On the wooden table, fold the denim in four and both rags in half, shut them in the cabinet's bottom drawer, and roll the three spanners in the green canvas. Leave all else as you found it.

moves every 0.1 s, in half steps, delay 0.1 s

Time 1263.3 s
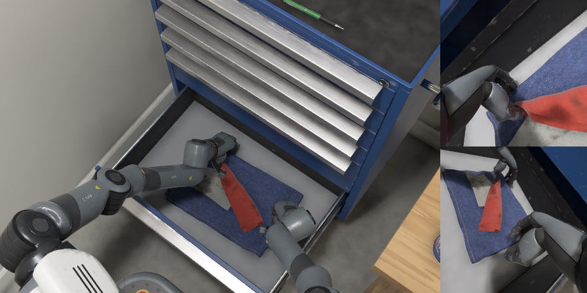C566 R524906362487596475497525597030t516524623i526570625m506570625r485571621e538792286 L486922425498600498438497422045t517483623i526422625m506422625r485423621e419817361

L499498494t500494499i500506499m500504499r500505500
L499498494t500506501i500500501m500501500r500501500
L497498495t500501501i500502500m500502500r500503500
L498498496t500499501i499507501m500507501r500505500
L498498496i499505500m500510501
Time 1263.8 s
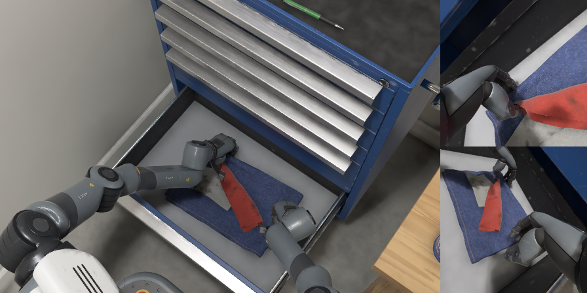C566 R524906362487596475497525597030t516524623i526570625m506570625r485571621e538792286 L485922424498600498438497422037t517479623i526426625m506425624r485426621e415817363

L497498495t500496500i499505500m500505500r500505500
L497500495t500496500i500505500m500505500r500505500
L497500495t500496500
L497500495t499500500i500502500m500501500r500504500
L496500496t500494499i500504499m500503499r501507500
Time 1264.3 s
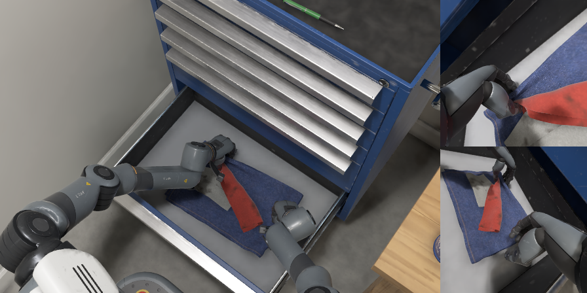C566 R524906362487596475497525597030t516524623i526570625m506570625r485571621e538792286 L485921422498600498438497422024t517474624i525434625m506434625r486434621e413817364

L496500496t500498500i500504500m500503500r500503500
L496500497t500496500i499506500m500505500r500505500
L498498496t500497500i500505500m500505500
L498498496t500496500i500504500m500504500
L498500496t500496500
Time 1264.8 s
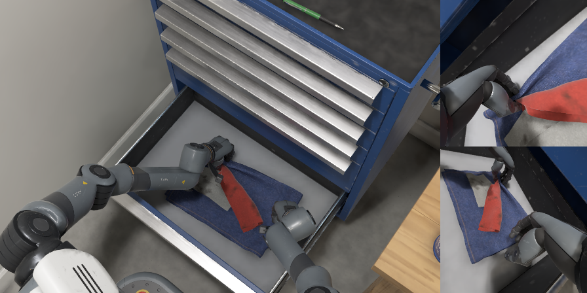C566 R524906362487596475497525597030t516524623i526570625m506570625r485571621e538792286 L484921421498600498438497422014t517470623i525439625m506439625r486440621e410817364

L496500497t500496500
L496498497t501493498i499506498m500503499r500506500
Lt500498500i500502499m500501500r500501500
L499500498t500498500
Li500502500m500502500r500504499
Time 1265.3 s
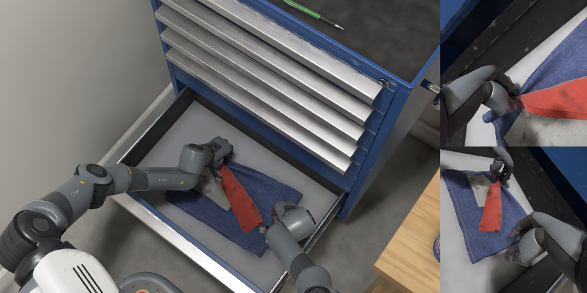C566 R524906362487596475497525597030t516524623i526570625m506570625r485571621e538792286 L483921421498600497438497422005t517464623i524443624m506443624r487444621e409817365

Lt500496500i500504500m500505500r501506500
Lt500495500i500505500m500506500
Lt500495500i499505500m500506500r500505500
Lt500495500i499506500m500506500r500505499
Lt500498500i499508499m500507499
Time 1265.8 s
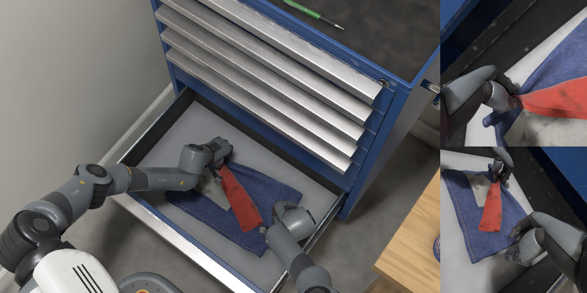C566 R524906362487596475497525597030t516524623i526570625m506570625r485571621e538792286 L483921420498600497438497422002t517463624i524444626m506446626r487449621e409817365

Lt500493498i499506498m500504498r500502500
Lt502479493i499513495m500508496
Lt504466486i498518492m500511494
Lt506457478i498523488m500514492
hold
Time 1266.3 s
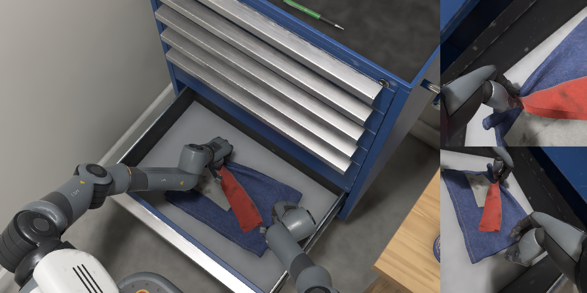C566 R524906362487596475497525597030t516524623i526570625m506570625r485571621e538792286 L483921420498600497438497422000t516464625i524449625m506448626r487452621e409817365

Li498525488m500515492
hold
Lt506460479i498525488m500515492
Lt504469486i499518492m500509494r500497500
L501502502t502488495i500502498m500499497r499492500
Lt500503499i501492500m500492499r499491500
